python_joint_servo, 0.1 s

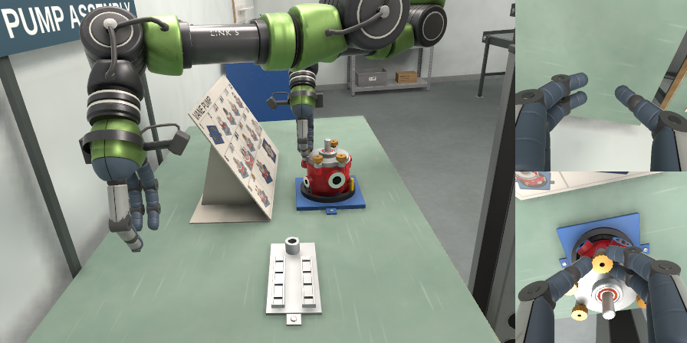R joints -37 5 89 34 -74 119, 410 98 977, 0 -1 -100, 8 -100 1, 15, tips 0 -17 145, 12 13 146, -12 16 146. L joints 31 32 62 -39 -84 -105, 560 586 1053, 0 0 -100, -27 96 0, 30, tips 0 24 145, 12 -23 147, -12 -23 146. Torso joints 842. Base. Camera 280 959 1319, 26 -87 -41, -97 -24 -9
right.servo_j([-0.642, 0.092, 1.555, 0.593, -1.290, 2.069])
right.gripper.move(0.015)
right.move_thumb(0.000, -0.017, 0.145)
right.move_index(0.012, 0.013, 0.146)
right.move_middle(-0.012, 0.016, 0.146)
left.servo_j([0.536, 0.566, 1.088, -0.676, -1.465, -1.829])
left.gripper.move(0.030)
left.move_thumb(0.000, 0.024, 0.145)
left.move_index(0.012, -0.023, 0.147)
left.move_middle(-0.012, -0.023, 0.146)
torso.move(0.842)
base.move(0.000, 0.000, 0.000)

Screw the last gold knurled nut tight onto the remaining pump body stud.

right.servo_j([-0.710, 0.020, 1.639, 0.308, -1.022, 2.648])
right.gripper.move(0.000)
right.move_thumb(0.000, -0.010, 0.143)
right.move_index(0.012, 0.009, 0.145)
right.move_middle(-0.012, 0.009, 0.144)
left.servo_j([0.536, 0.565, 1.090, -0.676, -1.466, -1.830])
